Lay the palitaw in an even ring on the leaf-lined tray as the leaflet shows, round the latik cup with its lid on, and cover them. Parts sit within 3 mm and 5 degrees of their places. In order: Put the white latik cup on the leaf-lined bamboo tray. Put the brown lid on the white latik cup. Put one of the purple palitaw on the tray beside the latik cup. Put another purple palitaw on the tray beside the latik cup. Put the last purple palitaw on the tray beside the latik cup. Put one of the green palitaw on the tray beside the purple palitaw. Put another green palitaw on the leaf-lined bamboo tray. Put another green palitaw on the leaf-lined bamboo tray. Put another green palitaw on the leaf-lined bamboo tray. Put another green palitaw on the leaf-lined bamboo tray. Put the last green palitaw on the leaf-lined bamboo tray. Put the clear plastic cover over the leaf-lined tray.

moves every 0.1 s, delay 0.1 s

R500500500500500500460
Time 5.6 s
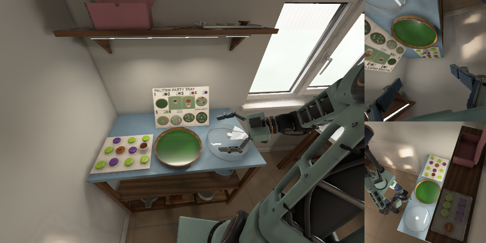C541 R543599343414546523492531405138e561508276

R497502501502499499460
R491504502505498497460
R481507504510496493460
R472511507515493489460
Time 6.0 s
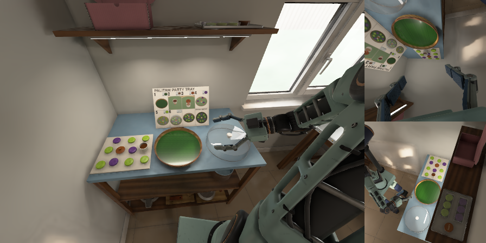C541 R539601344416548524496539408104e558507275

R464515509518490486462
R460517511520488484500
R459518511521487483500
R458518511521486483500
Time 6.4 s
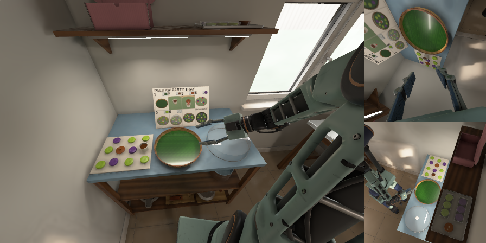C541 R522608348424559525524562425066e551505272

R458517511521486483500
R458517511520485483500
R458518510519484483500
R458518511518484482500
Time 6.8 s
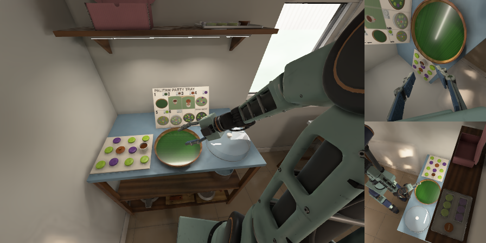C541 R503616353434570528555570455066e545505272

R459517511517483482500
R458517511517482482500
R459518512516482483500
R458518512515481482500
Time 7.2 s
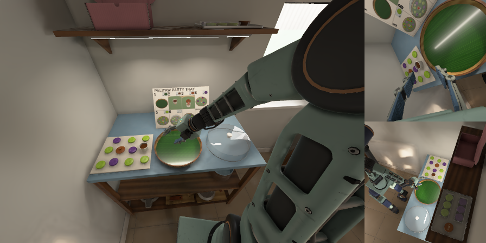C541 R485625358446579530581559491066e542506279

R459518512513481482500
R457518512513479482500
R458518512512479483500e466512523
R457518512511479483500e459514520
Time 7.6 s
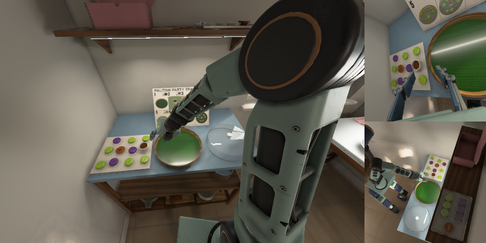C541 R467633363459586530590533528066e530511290

R460519513510479483500e453516515
R462520513509479483500e450519511
R467520513507483485500e456520509
R474518512505488489500e465519509
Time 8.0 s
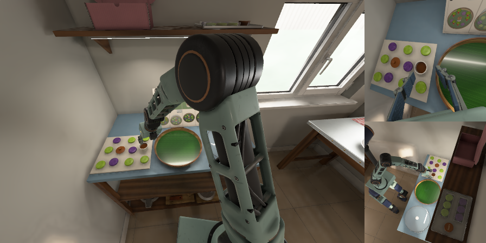C541 R450641369472591531582506557066e511519296

R483515510503493494500
R491512507
R497507504
hold
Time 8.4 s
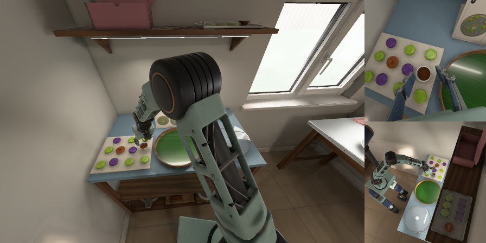C541 R445647372475592531578500562066e504524299

hold
R500500500
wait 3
R498503499
R496508498
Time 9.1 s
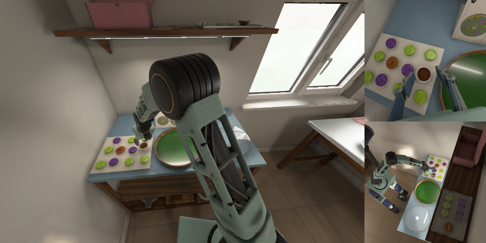C541 R445647373475591532578500562066e504524299

R494515498
R494519498
R496519499
R499516500
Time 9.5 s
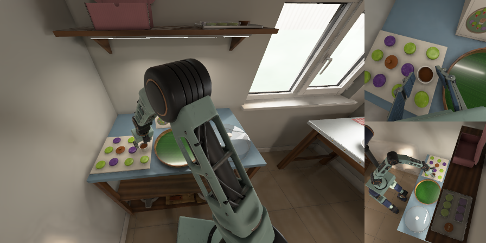C541 R443654372475592531578500562066e500528301

R501511500
R501507500
R500503500
hold
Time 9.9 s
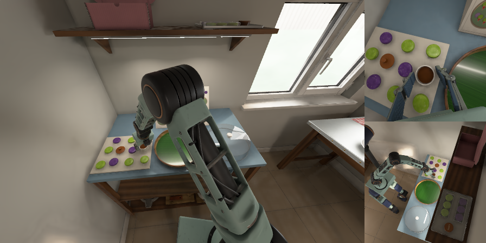C541 R443658372475591532578500562066e499530303

R500500500500500500486
hold
hold
hold
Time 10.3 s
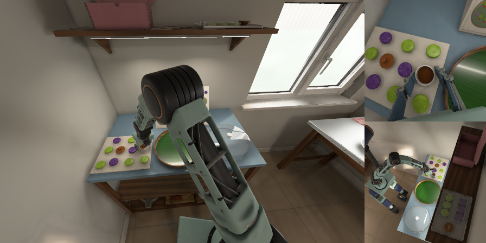C541 R443658372475591532578500562054e499530303

hold
R500500500500500500497
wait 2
R500494500
R501487500
R507478500500502500500
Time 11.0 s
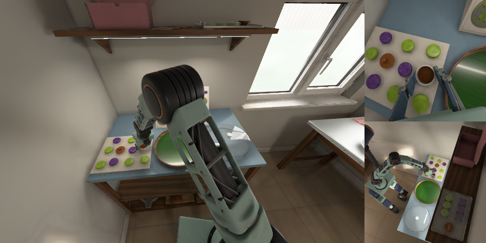C541 R443656372475591532578500562054e500528302

R517473501500504500500
R532477504500506500500
R546486506500508500500
R551495506500509500500
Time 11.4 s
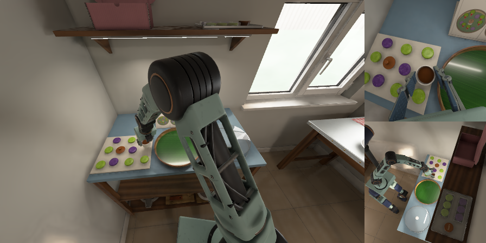C541 R453647373477591534583500556054e508521297

R552498506500509500500
R553500506500509500500
R553501506500510499500
R551501506500510499500
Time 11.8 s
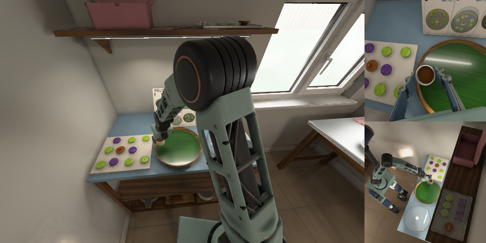C541 R476646375481591537590501545054e517517296

R546501505500508499500
R538505504500507500500
R530508503499506500500
R517509502
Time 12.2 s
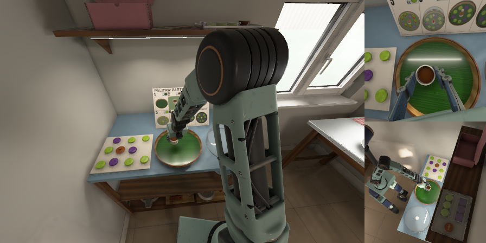C541 R495647377486591539594501533054e524516297

R507509501500501499500
R502506500
hold
hold
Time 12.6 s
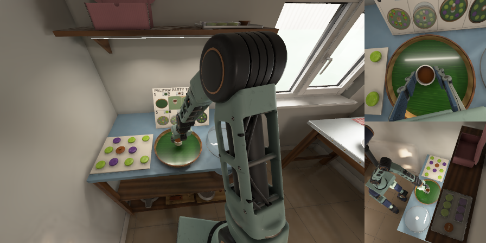C541 R498650377487591538595500532054e524517299

hold
hold
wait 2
R499504500
R499508500
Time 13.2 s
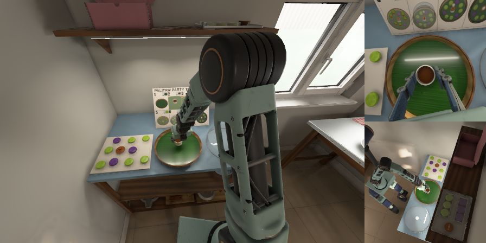C541 R498651377487591539595500532054e523517299

R499512500
R500514500
R500513500
R500510500
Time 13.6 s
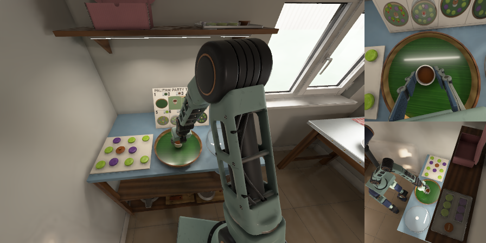C541 R497656377487591538595500532054e522520303

R500508499
R500505500
hold
hold
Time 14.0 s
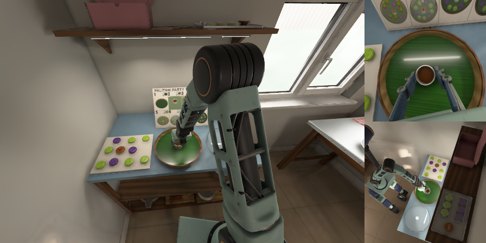C541 R497659377487591539595500532054e522521305

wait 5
R500500500500500500512
hold
hold
hold
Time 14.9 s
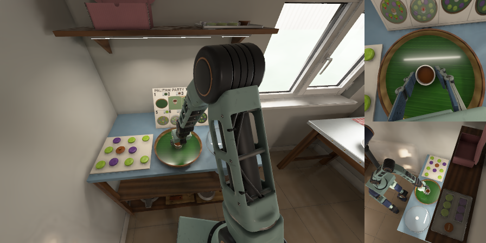C541 R497659377487591539595500532066e522521305

hold
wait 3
R500494500
R499487500
R490479498500498500500
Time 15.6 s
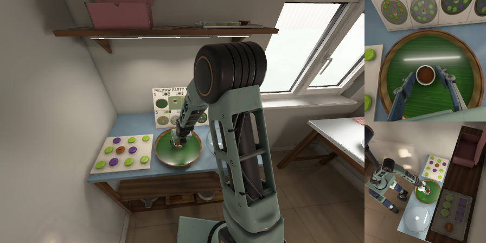C541 R497656377487591539595500532066e522519303

R479476498500496500468
R464481497500494500500
R453490495500492500500
R447496494500491500500
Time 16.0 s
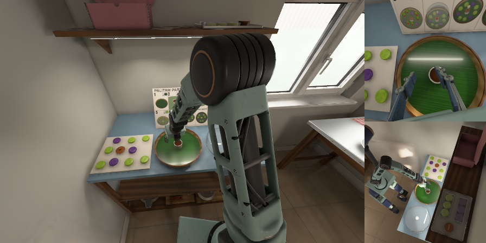C541 R483648376484591537592500540048e517517297

R447499495500491500500
R447500495501492501500
R448500494501492501500
R446500494500491501500
